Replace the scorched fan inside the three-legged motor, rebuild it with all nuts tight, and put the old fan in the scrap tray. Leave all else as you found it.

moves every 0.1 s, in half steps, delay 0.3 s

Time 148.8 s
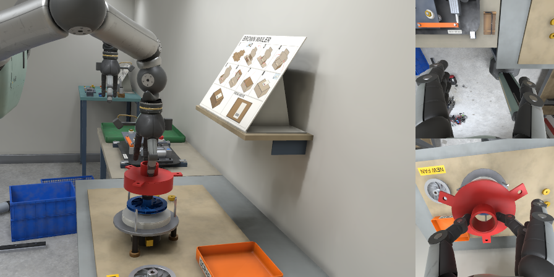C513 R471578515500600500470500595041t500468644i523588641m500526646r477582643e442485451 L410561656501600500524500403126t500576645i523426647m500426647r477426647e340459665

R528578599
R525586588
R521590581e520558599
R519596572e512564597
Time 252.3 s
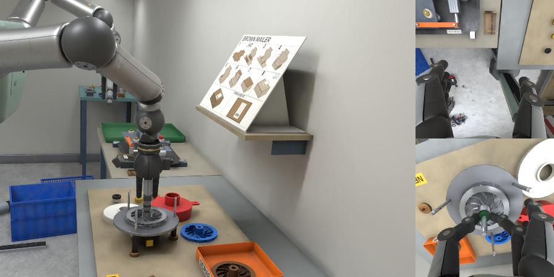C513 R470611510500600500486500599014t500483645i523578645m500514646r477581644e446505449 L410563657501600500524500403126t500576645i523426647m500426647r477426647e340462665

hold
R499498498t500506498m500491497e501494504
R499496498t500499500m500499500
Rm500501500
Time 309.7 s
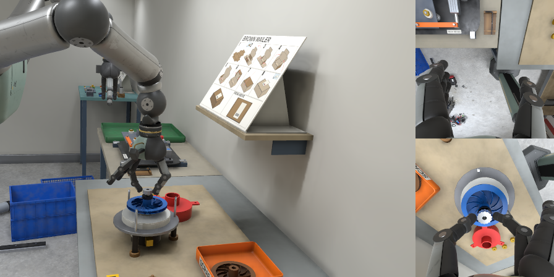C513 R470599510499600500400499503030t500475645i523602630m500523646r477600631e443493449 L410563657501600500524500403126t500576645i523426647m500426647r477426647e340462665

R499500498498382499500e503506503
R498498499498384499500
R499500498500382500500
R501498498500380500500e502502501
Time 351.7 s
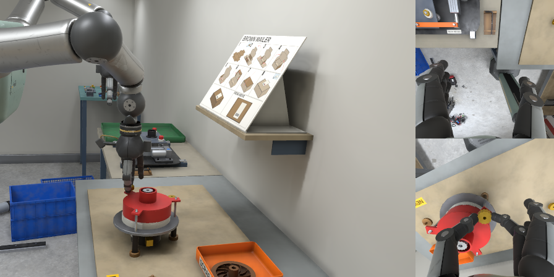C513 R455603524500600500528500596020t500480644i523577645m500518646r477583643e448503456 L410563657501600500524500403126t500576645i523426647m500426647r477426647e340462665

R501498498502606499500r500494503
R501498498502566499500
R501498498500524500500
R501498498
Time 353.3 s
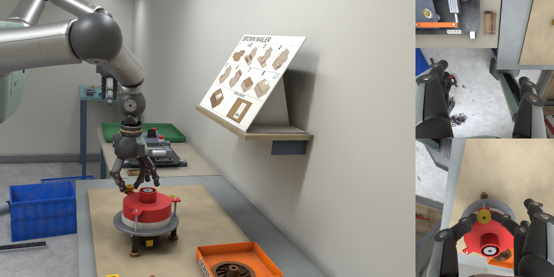C513 R456603524500600500548500588026t500477645i523578644m500520646r477579645e448501457 L410563657501600500524500403126t500576645i523426647m500426647r477426647e340462665

R497498497500388500500i500512494m500501500r500512493e497484510
R499498498498386499500i500516491r500514492
R498498499498386499500i500513492r500513491
R497500497498386499500i500511492m500501501r500512492e498482508
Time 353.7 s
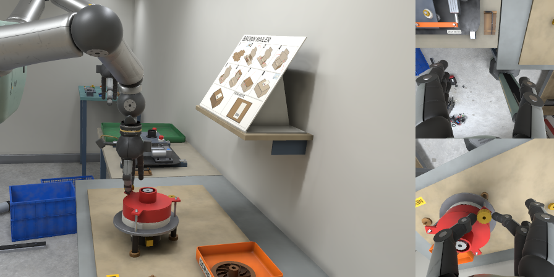C513 R455603523500600500465500594028t500476645i523582643m500521646r477583643e448497458 L410563657501600500524500403126t500576645i523426647m500426647r477426647e340462665

R499498498500388500500i500509493r500509493
R499498498498388501500r500507495
R497498497498388499500i500504497e498484514
R499500498500386500500
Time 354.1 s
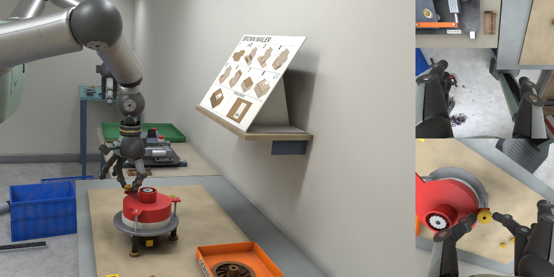C513 R455603524500600500406500535029t500476645i523599632m500523647r477599632e447494459 L410563657501600500524500403126t500576645i523426647m500426647r477426647e340462665

R499498498500386500500e500502500
R499498496498386499500
R499500496498386499500
R499500498500388500500e500502500
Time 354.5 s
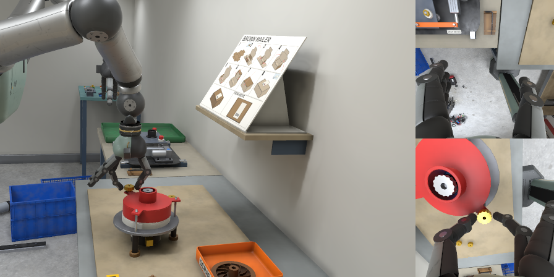C513 R455603523500600500408500462029t500476645i523603629m500523647r477602629e447491460 L410563657501600500524500403126t500576645i523426647m500426647r477426647e340462665

R498498499500388500500e502510494
R499498498500394500500
R499498498500436500500
R499498498500476500500
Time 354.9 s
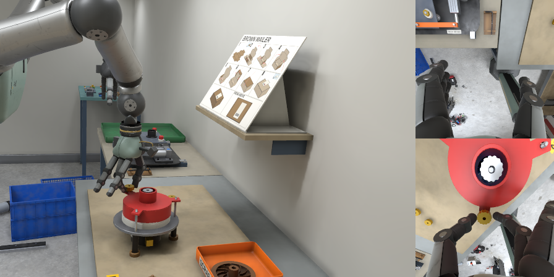C513 R455603523500600500469500405029t500476645i523603629m500523647r477602629e447492460 L410563657501600500524500403126t500576645i523426647m500426647r477426647e340462665

hold
hold
R499500498500506500500t500502500m500497500
R499500498500510500500t500505500m500494500
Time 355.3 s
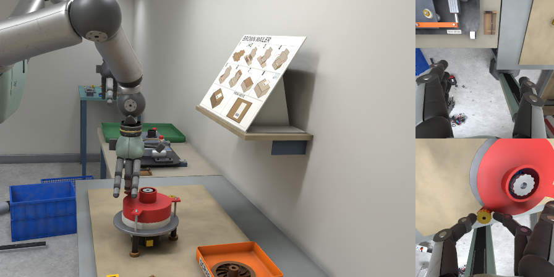C513 R455603523500600500509500400029t500476645i523603629m500523647r477602629e446491460 L410563657501600500524500403126t500576645i523426647m500426647r477426647e340462665

R498500499500518500500
R498498499500530500500t500501500m500497500
R499498498500564500500t500505498i500499501m500491496r500499501
R499500498501596498500t500511496i500496504m500482492r500496503e503512497
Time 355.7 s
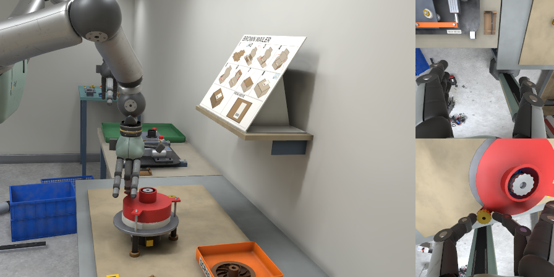C513 R455603523500600500503500400024t500478645i523603629m500520647r477602629e447492460 L410563657501600500524500403126t500576645i523426647m500426647r477426647e340462665

R496500499502610499500t500516494i500493506m500476489r500493506
R496498499502614501500i500493506m500478490r500494505
R498498499502614501500t500516494i500493505m500477490r500494505e503512497
R498498499500616500500i500493505r500494505
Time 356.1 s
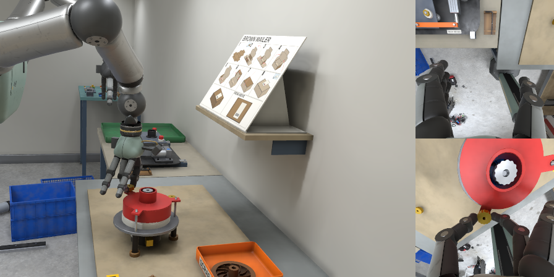C513 R455603523500600500442500419020t500479645i523599632m500517646r477599632e447495459 L410563657501600500524500403126t500576645i523426647m500426647r477426647e340462665

R498498499500614500500r500494505
R498498499502614501500i500493504
R500498500502612499500e502516499
R500498500501616498500i500495503
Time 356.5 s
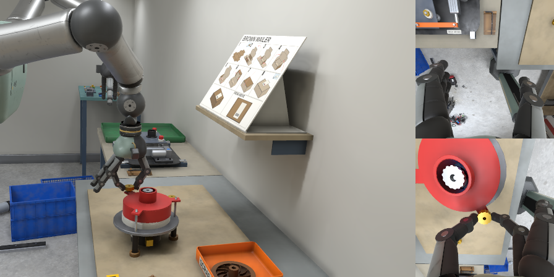C513 R455603523500600500402500481020t500480645i523592638m500517646r477593637e448498457 L410563657501600500524500403126t500576645i523426647m500426647r477426647e340462665

R500498500500614500500t500515494i500494503
R500498500502614501500e502512501
R500498500502614499500
R500498500502614499500i500497501r500501499e499498502
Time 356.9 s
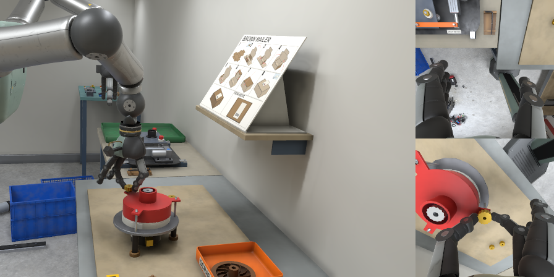C513 R455603524500600500429500570020t500480644i523584642m500518646r477588641e448502456 L410563657501600500524500403126t500576645i523426647m500426647r477426647e340462665

R501498498502614501500i500497501e499490504
R501498498500614500500
R501500498500614500500e502508499
R501498498502614499500
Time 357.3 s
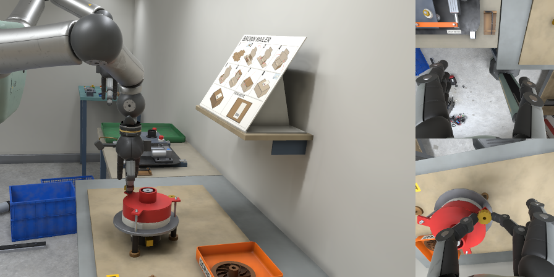C513 R455603524500600500507500600020t500480644i523579644m500517646r477586642e448502456 L410563657501600500524500403126t500576645i523426647m500426647r477426647e340462665

R501498498502616499500e501510498
R501500498502604501500e500490508
R501498498500566500500
hold
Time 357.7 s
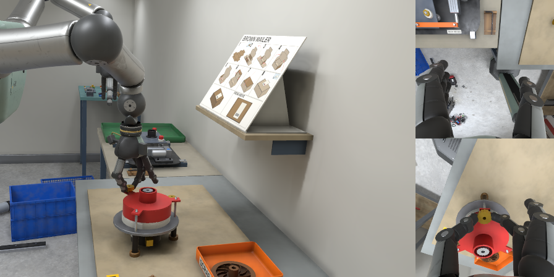C513 R455603524500600500581500559020t500480645i523578645m500517646r477584643e448504455 L410563657501600500524500403126t500576645i523426647m500426647r477426647e340462665

hold
hold
R499498496500496500500t500508497m500488496r500502499
R499498498500490500500t500501500m500499500r500501500
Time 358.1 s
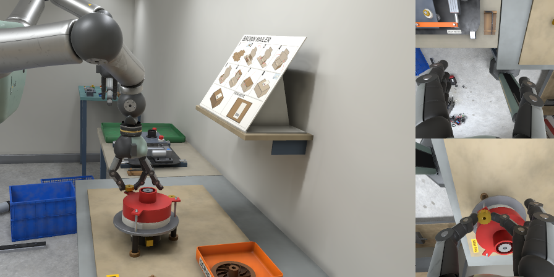C513 R455603524500600500594500533020t500480645i523578645m500517646r477584643e448502456 L410563657501600500524500403126t500576645i523426647m500426647r477426647e340462665

R499498498500478500500t500499500m500501500
R499500498500462500500
R499500498500432500500t500500499m500501500r500499500e499488504
R499498498500402500500t500499500i500502499m500501500r500501500
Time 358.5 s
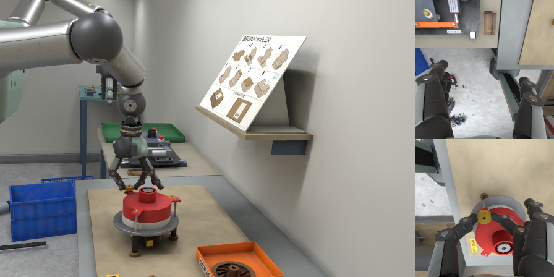C513 R456603524500600500591500541023t500478645i523578645m500518647r477584643e448502456 L410563657501600500524500403126t500576645i523426647m500426647r477426647e340462665

R496498499500390500500t500498500i500504498m500503500r500502499
R496500499498388499500t500498500i500504498r500501500e500482508
R496500499498386499500r500502499
R498498499498386499500t500499500i500510495r500508495
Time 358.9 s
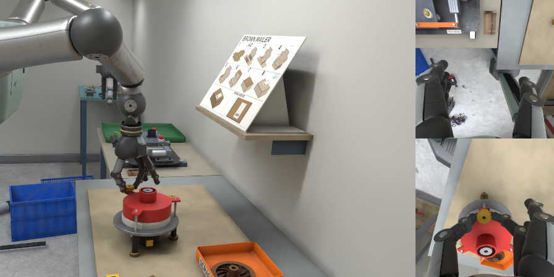C513 R456603524500600500548500588026t500476645i523580644m500520647r477585642e448500457 L410563657501600500524500403126t500576645i523426647m500426647r477426647e340462665

R499498498500386500500t500501500i500512493m500501500r500506496e498484508
R497498497500388500500t500501500i500513491r500510492
R497498497500386500500i500512491r500507495
R497500497498388499500e498482508
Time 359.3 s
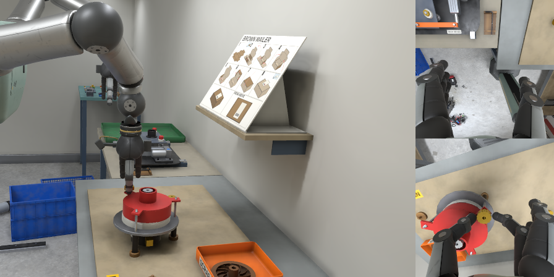C513 R455603524500600500465500594029t500475645i523589639m500522647r477590639e448496459 L410563657501600500524500403126t500576645i523426647m500426647r477426647e340462665

R499500498498386499500i500506496
R499498498498388499500t500499500r500504497e497482512
R499498498500388500500i500502499r500504496e499498502
R499498498500386500500r500504496
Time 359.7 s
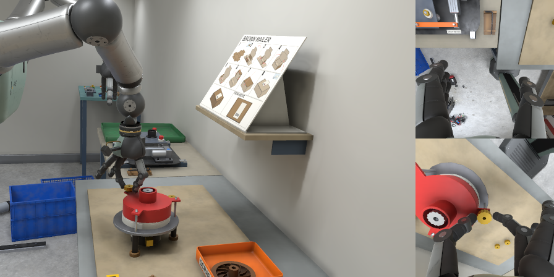C513 R455603523500600500406500534029t500476645i523601631m500523647r477596635e447492460 L410563657501600500524500403126t500576645i523426647m500426647r477426647e340462665

R499500496498386499500r500505495
R499498496498388499500i500501499e501498504
R499498498500386500500e502510494
R499500498500388500500
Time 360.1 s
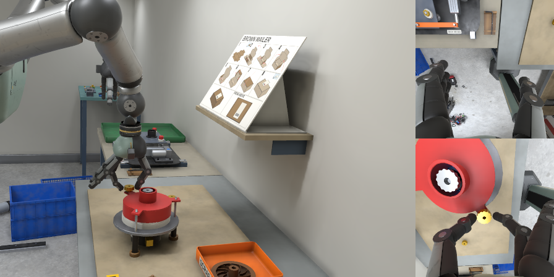C513 R455603523500600500412500453030t500475645i523601630m500523647r477600631e447491461 L410563657501600500524500403126t500576645i523426647m500426647r477426647e340462665

R499500498498386499500
R499498498498396499500e502508499
R498498499500434500500
R499498498500476500500
